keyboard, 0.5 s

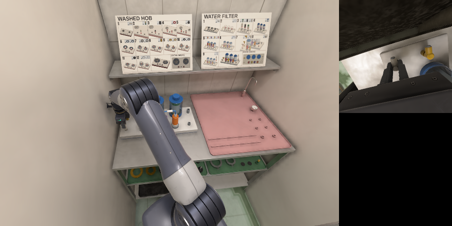R -281 648 552, -8 100 0, -11 -1 99, 17. Base. Camera 738, 0 70 71, 100 0 0

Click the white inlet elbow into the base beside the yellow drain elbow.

> f9 x8
